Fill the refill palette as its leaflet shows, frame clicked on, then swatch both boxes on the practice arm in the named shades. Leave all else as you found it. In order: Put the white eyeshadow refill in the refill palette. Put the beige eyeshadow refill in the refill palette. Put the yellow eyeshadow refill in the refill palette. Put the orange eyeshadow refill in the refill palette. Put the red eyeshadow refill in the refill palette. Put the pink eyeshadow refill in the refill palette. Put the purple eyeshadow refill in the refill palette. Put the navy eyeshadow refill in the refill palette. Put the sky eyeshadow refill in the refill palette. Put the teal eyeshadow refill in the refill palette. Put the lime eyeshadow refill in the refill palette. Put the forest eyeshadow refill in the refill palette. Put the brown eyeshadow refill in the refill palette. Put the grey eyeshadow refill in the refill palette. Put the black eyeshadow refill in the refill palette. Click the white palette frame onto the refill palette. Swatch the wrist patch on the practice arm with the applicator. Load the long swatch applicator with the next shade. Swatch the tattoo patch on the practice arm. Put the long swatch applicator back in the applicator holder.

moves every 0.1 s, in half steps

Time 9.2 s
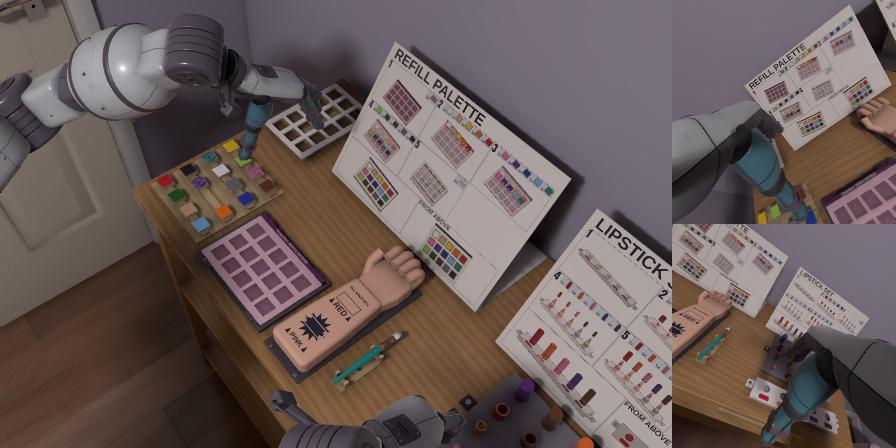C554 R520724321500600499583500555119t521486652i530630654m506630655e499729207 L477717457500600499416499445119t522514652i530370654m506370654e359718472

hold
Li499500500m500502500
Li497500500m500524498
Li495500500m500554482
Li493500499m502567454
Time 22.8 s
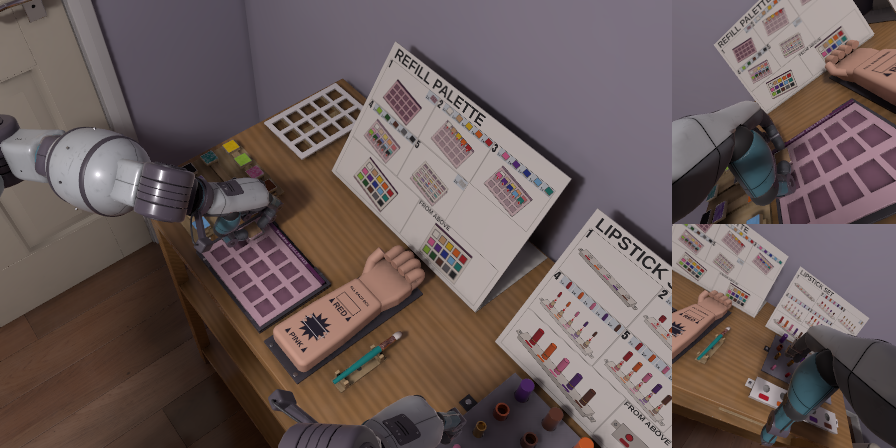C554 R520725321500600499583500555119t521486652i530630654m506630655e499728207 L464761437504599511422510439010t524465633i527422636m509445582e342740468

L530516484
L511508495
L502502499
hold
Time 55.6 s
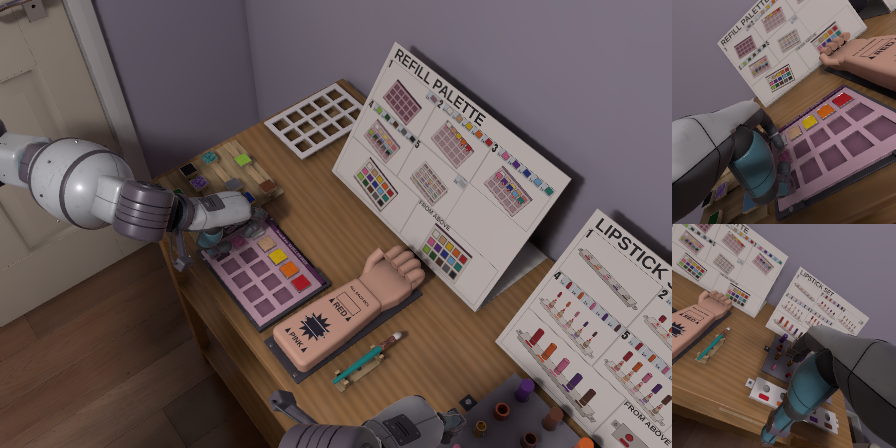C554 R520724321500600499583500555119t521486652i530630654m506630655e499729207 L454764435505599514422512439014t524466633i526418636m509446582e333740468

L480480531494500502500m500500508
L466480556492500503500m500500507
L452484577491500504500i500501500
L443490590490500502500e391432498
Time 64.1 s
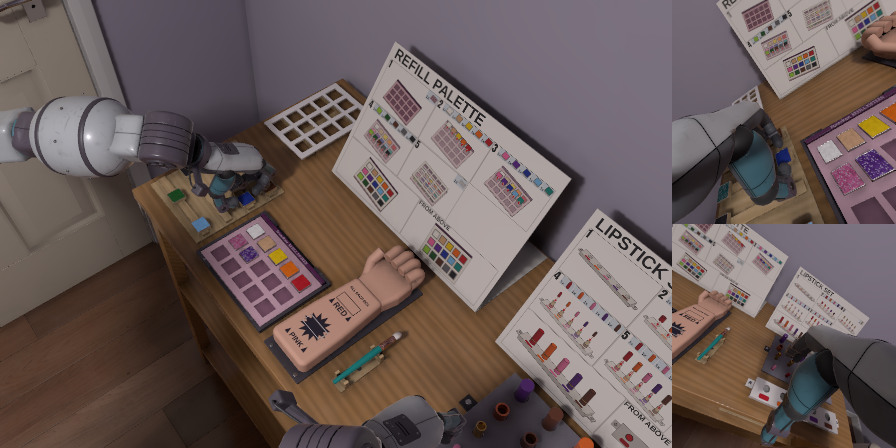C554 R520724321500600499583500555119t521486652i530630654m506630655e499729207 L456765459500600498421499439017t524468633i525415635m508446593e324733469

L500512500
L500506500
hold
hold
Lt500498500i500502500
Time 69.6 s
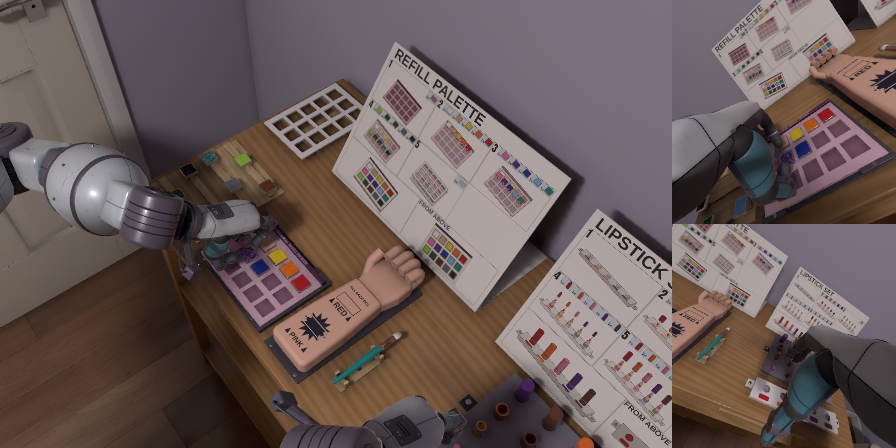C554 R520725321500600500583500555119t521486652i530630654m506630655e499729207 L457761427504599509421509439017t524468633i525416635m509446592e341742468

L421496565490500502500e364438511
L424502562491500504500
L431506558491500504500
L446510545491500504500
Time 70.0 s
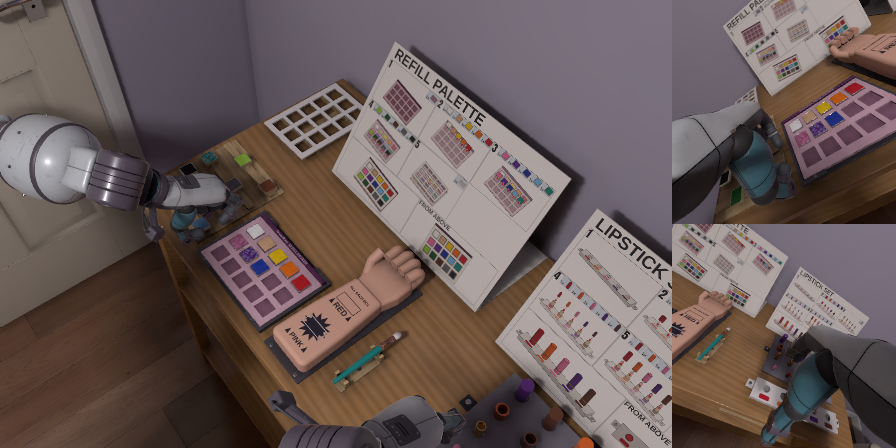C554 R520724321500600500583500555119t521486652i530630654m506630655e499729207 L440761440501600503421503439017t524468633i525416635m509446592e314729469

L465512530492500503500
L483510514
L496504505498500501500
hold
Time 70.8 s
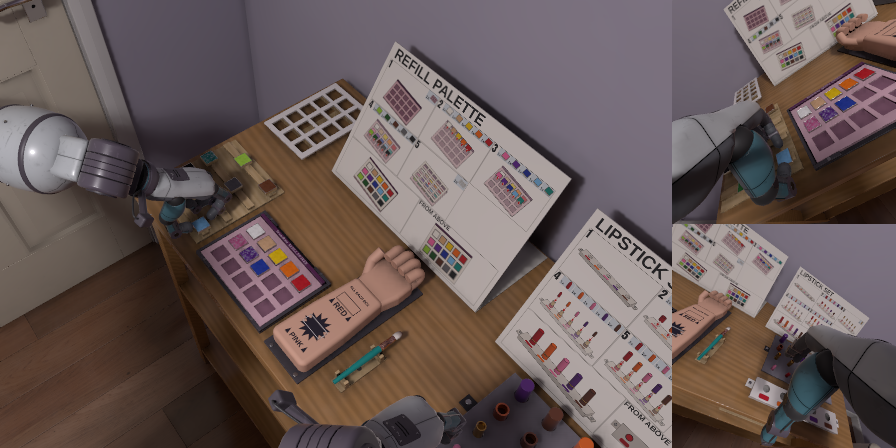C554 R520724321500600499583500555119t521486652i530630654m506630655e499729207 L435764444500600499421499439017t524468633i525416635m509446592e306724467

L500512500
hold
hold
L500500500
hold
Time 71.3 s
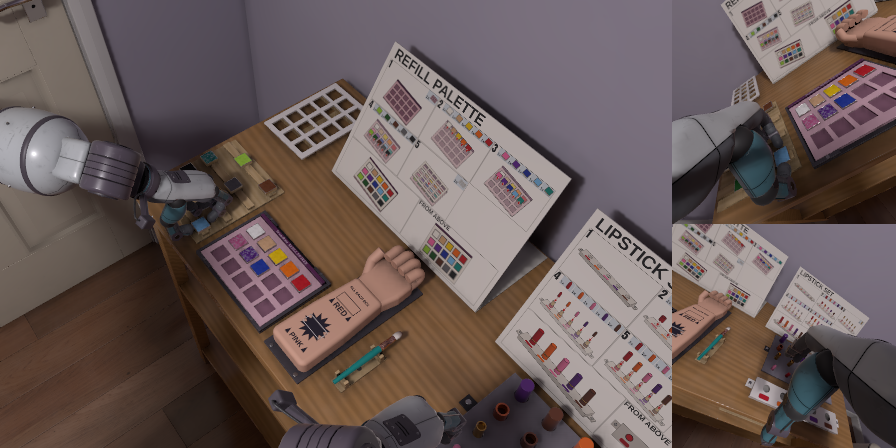C554 R520724321500600499583500555119t521486652i530630654m506630655e499729207 L435766444499600498421498439017t524468633i525416635m509446592e306725467

Lt500499500i500502500
Lt500495500i501505500
hold
Li501505500
Li500505500
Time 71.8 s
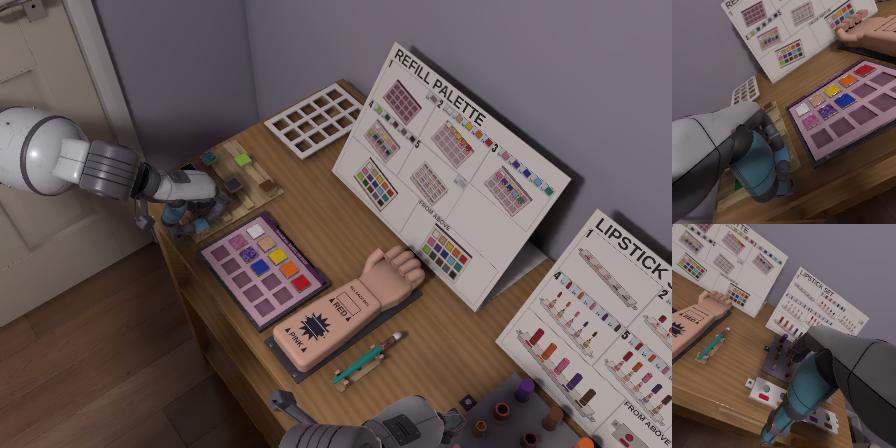C554 R520724321500600499583500555119t521486652i530630654m506630655e499729207 L435766444499600498421498439010t524464633i526420635m509446592e306725467

Lt500503500i500501500
Lt500500499i500502499m500500498
Lt501499499m500501496
Lt501497499i501504499
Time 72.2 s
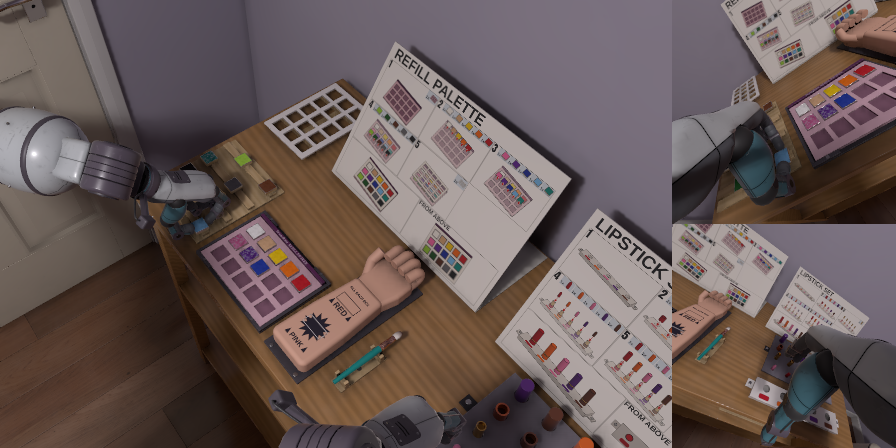C554 R520725321500600499583500555119t521486652i530630654m506630655e499729207 L435766444499600498421498439011t524465633i526422635m509446590e306725467

L500492500m500500496
L502484499t500497499m500500496
L510480490502500499500m500500496
L522480480505500497500i500504498m500500496
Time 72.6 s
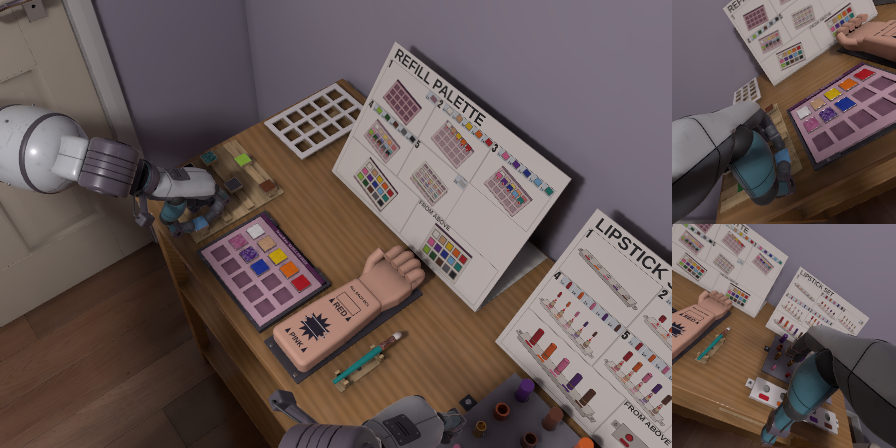C554 R520724321500600499583500555119t521486652i530630654m506630655e499729207 L436763443500600499421499439010t524465633i527422636m509446585e307725468

L544482465506500498500m500500497e573536510
L562484449508498497500e606550509
L573490440508498497500m500499498e624558504
L576494435508500497500e630556498
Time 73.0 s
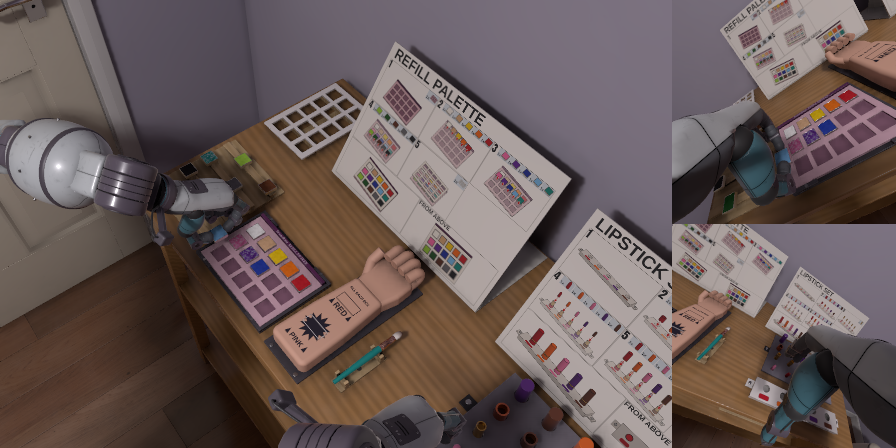C554 R520724321500600499583500555119t521486652i530630654m506630655e499728207 L448760434502600503422504438010t524465633i526422636m509446582e327735469

L575498433509500499500e632552491
L574502434510500498500e628540484
L571506438509500496500
L565510443508500497500
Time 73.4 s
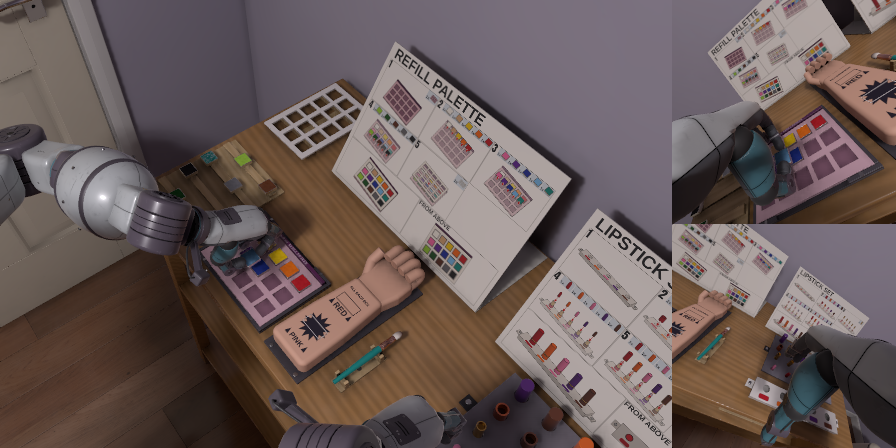C554 R520725321500600499583500555119t521486652i530630654m506630655e499729207 L464760420504599510422509438011t524465633i526422636m509445581e354744466

L549514459506500498500
L531518474505500497500
L512512489
L502504496502500499500
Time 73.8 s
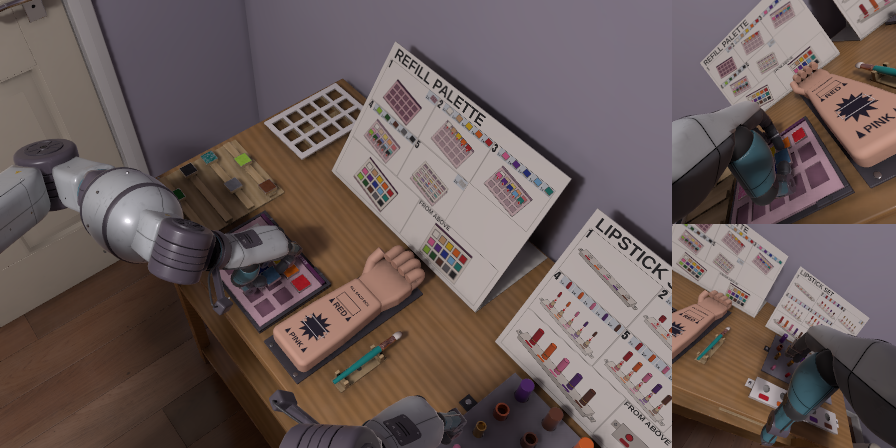C554 R520725321500600499583500555119t521486652i530630654m506630655e499729207 L472763414505599513422512439011t524465633i526422636m509445581e365749462

hold
hold
L500508500
L500516500500502500500
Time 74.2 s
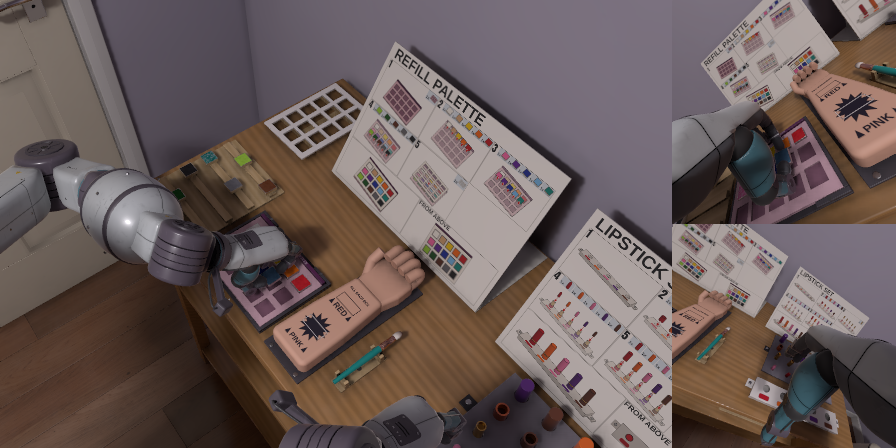C554 R520725321500600499583500555119t521486652i530630654m506630655e499729207 L472764414505599514422513439011t524465633i526422636m509445581e365749462

L500514500
L500508500
L501504497
L498502494
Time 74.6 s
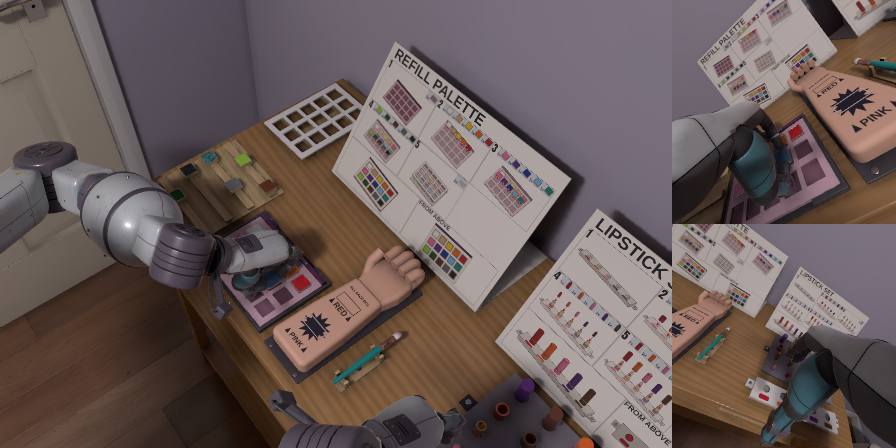C554 R520725321500600499583500555119t521486652i530630654m506630655e499729207 L472766414505599514422513439011t524465633i526422636m509445581e364750462

L499500491
L500500493
hold
L498502497
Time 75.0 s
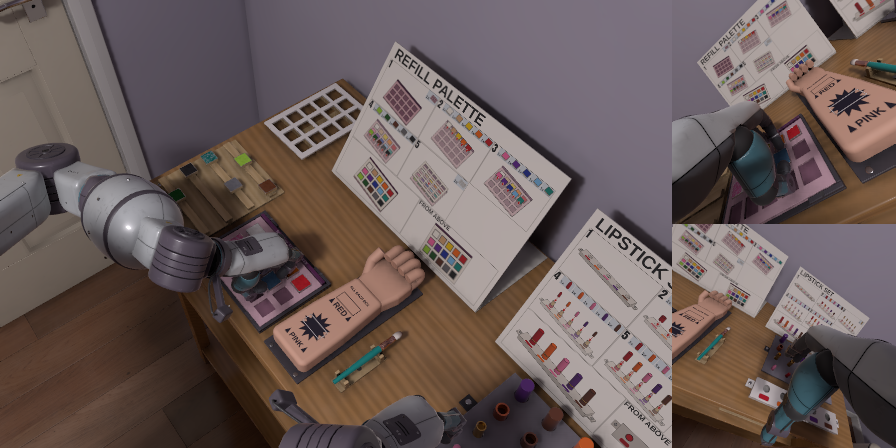C554 R520725321500600499583500555119t521486652i530630654m506630655e499729207 L472766413506599514422513439010t524464633i526422636m509445581e365750462

hold
Lm500499499
Lt500498500i501504499
L499498498t500499500i500501500m500501500
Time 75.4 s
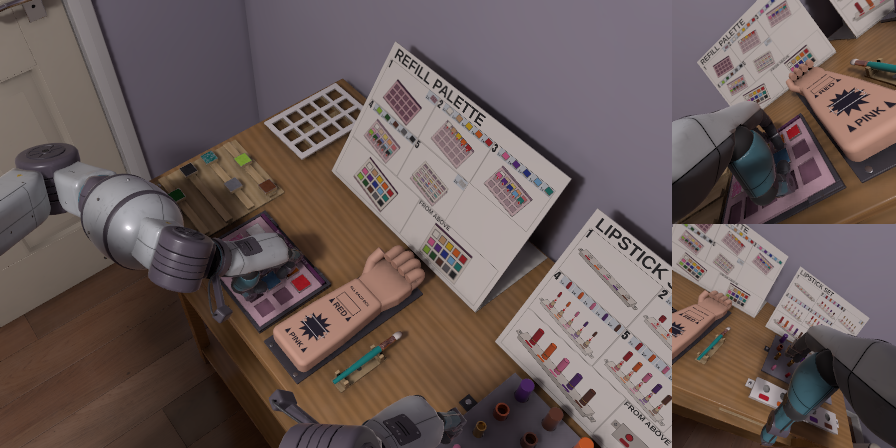C554 R520725321500600499583500555119t521486652i530630654m506630655e499729207 L471766413506599514422513439011t524464633i526421636m509445581e364750462

Lt500501500i500499500m500501501
L499496498
L499496498t500502500
L500494500t500502500i500499500e502490503
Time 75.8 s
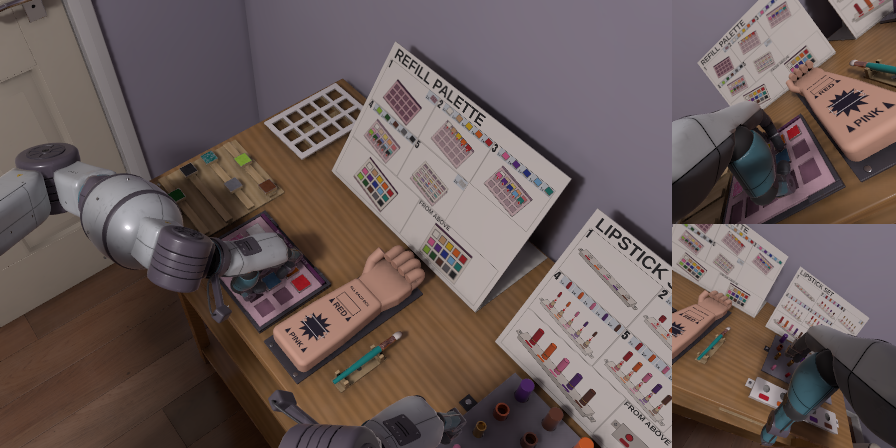C554 R520724321500600499583500555119t521486652i530630654m506630655e499729207 L471765412505599514422513439011t524465633i526420636m509446581e365750462

L499492503t500504500i499495499m500500505
L493486515498500501500t500503500m500500507
L484484530497500502500m500500508
L473484555496500501500i500499500m500500506
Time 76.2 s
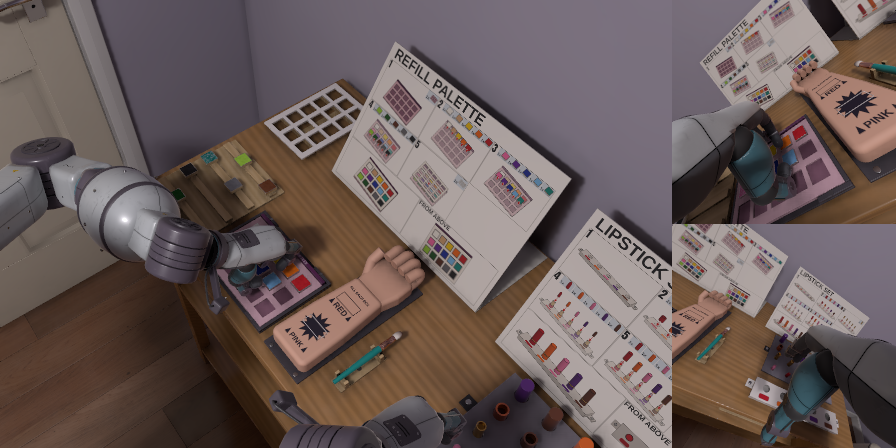C554 R520725321500600500583500555119t521486652i530630654m506630655e499729207 L470763415505599513421512439017t524468633i525415635m509446588e362747463

L463488577496500501500m500500504
L457490588496500501500m500500503e399462526
L456492594494500502500e396456521
L456494594495500503500e397456516
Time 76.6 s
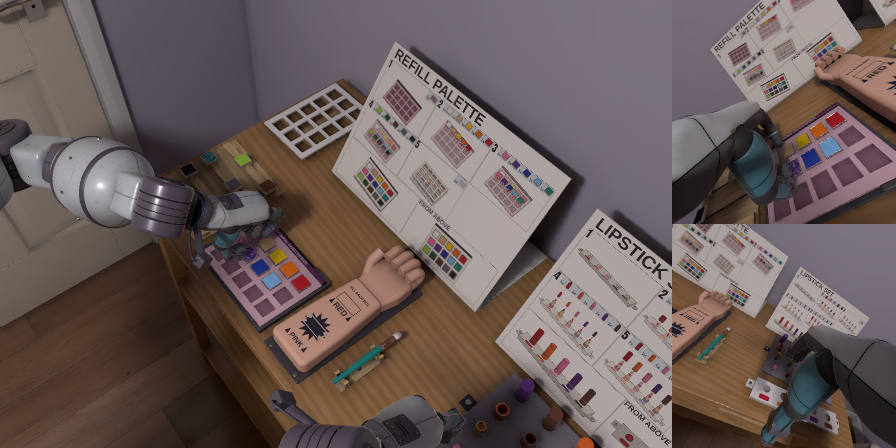C554 R520725321500600500583500555119t521486652i530630654m506630655e499729207 L461761433504599509421509439017t524468633i525415635m509446593e342740468

L456496594494500502500e399456509
L455498592494500502500e404456506
L456500594494500502500e411456501
L456500594496500501500e414458496
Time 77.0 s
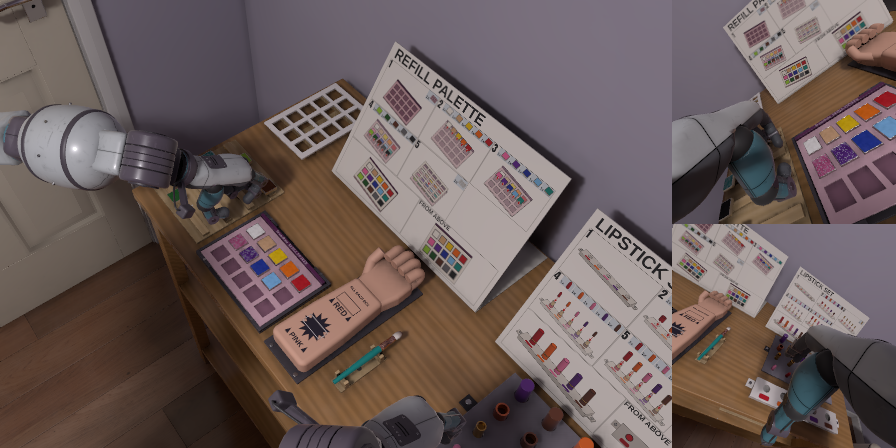C554 R520725321500600500583500555119t521486652i530630654m506630655e499729207 L452760453502600505421504439017t524468633i525415635m509446593e322731470

L456500594496500501500e421456494
L455502592494500502500e431458492
L456504591e437458490
L458504590496500501500
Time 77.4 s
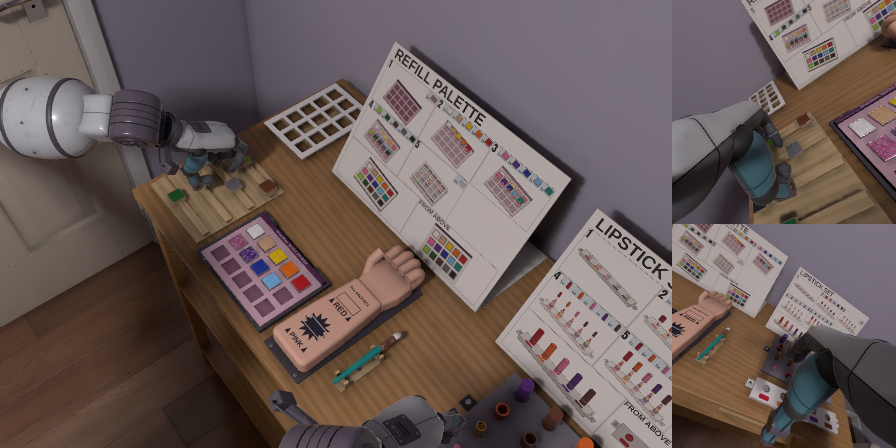C554 R520724321500600500583500555119t521486652i530630654m506630655e499729207 L442760473501600502421502439017t524468633i525415635m509446593e306722468

L459508582496500501500
L468510563497500502500
L481510543
L492506520498500501500
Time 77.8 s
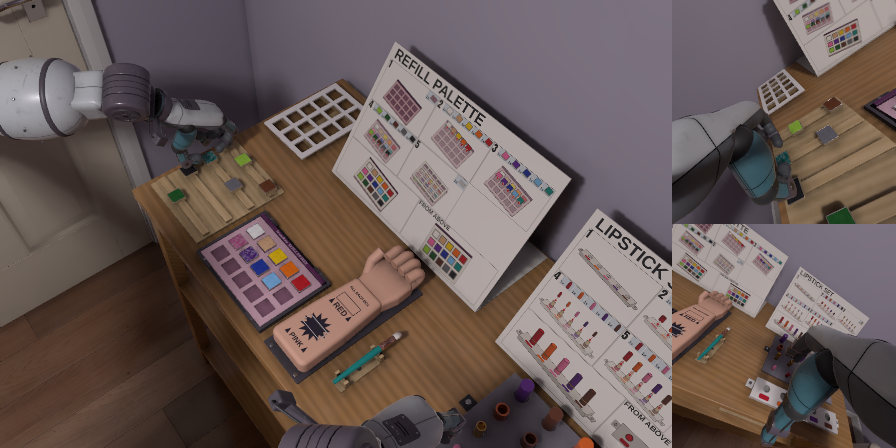C554 R520724321500600500583500555119t521486652i530630654m506630655e499729207 L435762487500600499421499439017t524468633i525415635m509446593e299717466

hold
hold
hold
L499510498501498497500
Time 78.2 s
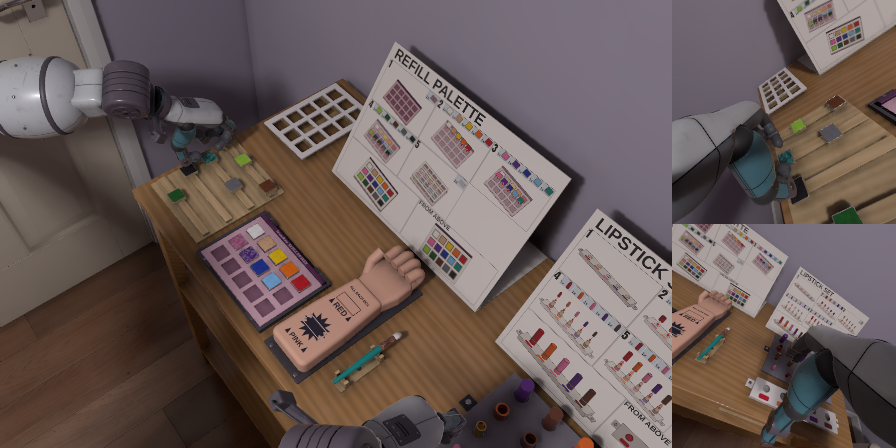C554 R520724321500600499583500555119t521486652i530630654m506630655e499728207 L435763488500600498421499439017t524468633i525415635m509446593e299717466

L498518497
L498518497
L500510500
L500506500
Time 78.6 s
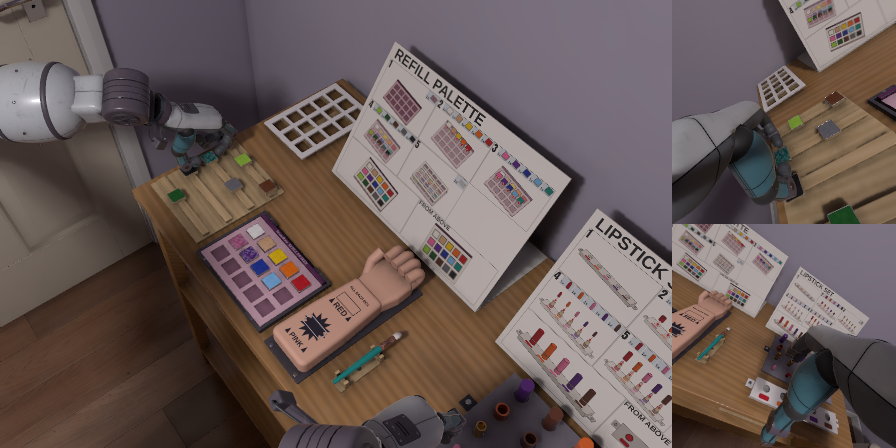C554 R520724321500600499583500555119t521486652i530630654m506630655e499729207 L435766487501600498421500438017t524468633i525415635m509446593e298717466

hold
Lt500500501
hold
hold
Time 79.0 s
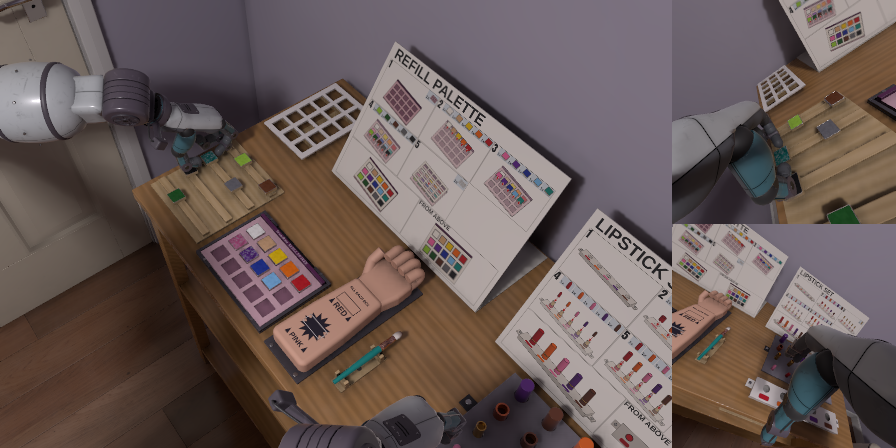C554 R520724321500600499583500555119t521486652i530630654m506630655e499728207 L434766487500600498421499438017t524468633i525415635m509446593e298717466

Lt500498500i500502500
Lt500496500i500505500
Lt500496500
Lt500497500i501505500
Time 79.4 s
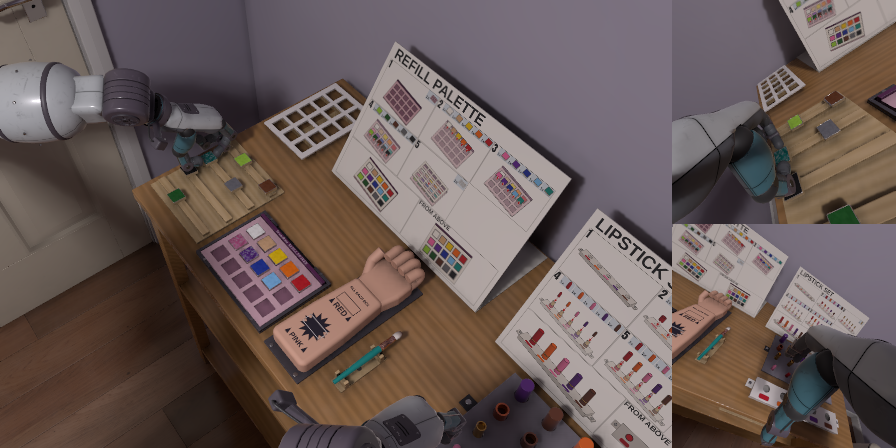C554 R520725321500600499583500555119t521486652i530630654m506630655e499729207 L434766487500600498421499438011t524464633i526420635m509446593e298717466

Lt500498500i501505500
Li501505500
Lt500501499i500501499
Lt501499498i500502498m500500496
